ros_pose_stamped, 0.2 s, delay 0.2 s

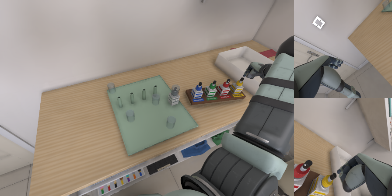R 308 -770 148, 28 -17 -94, 66 -69 32, 0, tips 18 37 68, 15 41 105, 5 37 62, -8 34 56. L 457 325 204, 0 0 -100, -100 0 0, 81, tips 13 10 103, 18 -89 104, 3 -89 105, -11 -90 102. Base. Head -33 48. Camera 118 -45 599, 56 -36 -75, -54 -84 0
right_pose: {position: {x: 0.3083, y: -0.7696, z: 0.1483}, orientation: {x: 0.912, y: 0.374, z: 0.099, w: 0.134}}
right_gripper: {position: 0.0000}
right_thumb: {thumb_x: 0.0176, thumb_y: 0.0371, thumb_z: 0.0677}
right_index: {index_x: 0.0146, index_y: 0.0406, index_z: 0.1048}
right_middle: {middle_x: 0.0050, middle_y: 0.0367, middle_z: 0.0624}
right_ring: {ring_x: -0.0084, ring_y: 0.0336, ring_z: 0.0557}
left_pose: {position: {x: 0.4570, y: 0.3251, z: 0.2041}, orientation: {x: 0.707, y: -0.707, z: -0.001, w: 0.000}}
left_gripper: {position: 0.0806}
left_thumb: {thumb_x: 0.0126, thumb_y: 0.0103, thumb_z: 0.1033}
left_index: {index_x: 0.0177, index_y: -0.0890, index_z: 0.1043}
left_middle: {middle_x: 0.0034, middle_y: -0.0895, middle_z: 0.1053}
left_ring: {ring_x: -0.0106, ring_y: -0.0901, ring_z: 0.1021}
base: {forward: 0.0000, left: 0.0000, turn_left: 0.000}
head: {pan: -0.574, tilt: 0.845}

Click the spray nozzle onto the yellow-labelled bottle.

right_pose: {position: {x: 0.3070, y: -0.7696, z: 0.1438}, orientation: {x: 0.911, y: 0.374, z: 0.104, w: 0.138}}
right_thumb: {thumb_x: 0.0180, thumb_y: 0.0373, thumb_z: 0.0675}
right_index: {index_x: 0.0147, index_y: 0.0404, index_z: 0.1050}
right_middle: {middle_x: 0.0049, middle_y: 0.0360, middle_z: 0.0626}
right_ring: {ring_x: -0.0086, ring_y: 0.0338, ring_z: 0.0559}
left_pose: {position: {x: 0.4570, y: 0.3252, z: 0.2039}, orientation: {x: 0.707, y: -0.707, z: -0.001, w: 0.001}}
base: {forward: -0.0001, left: 0.0001, turn_left: 0.000}
